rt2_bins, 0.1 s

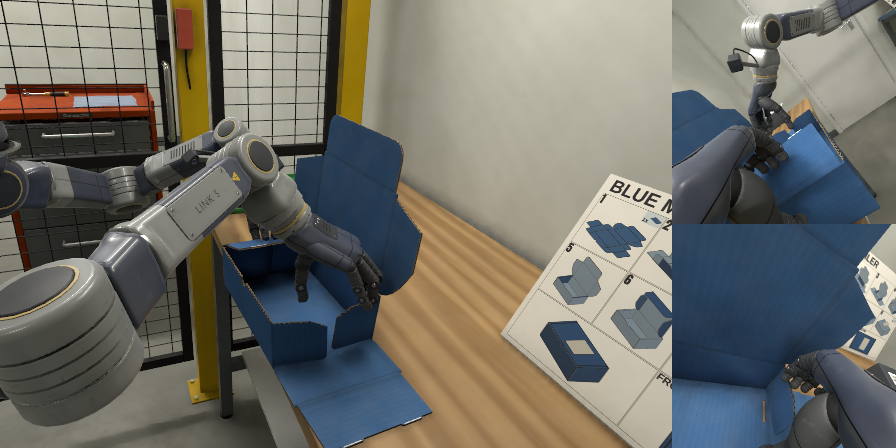R 617 -78 939, 7 8 -99, 98 -20 6, 74, tips 15 2 124, 21 92 126, 4 90 124, -12 93 122, -27 91 109. L 532 130 942, 12 -47 -87, -20 85 -49, 61, tips 15 -8 125, 21 -85 125, 4 -84 125, -13 -85 122, -27 -88 110. Base. Camera 453 -670 1321, 24 88 -40, 97 -24 6

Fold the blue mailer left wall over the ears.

0 125 128 126 128 128 128 55 128 128 128 128 128 128 128 128 128 128 128 128 128 128 128 128 128 128 128 128 128 94 128 128 128 128 128 128 128 127 128 128 128 128 128 128 128 128 128 128
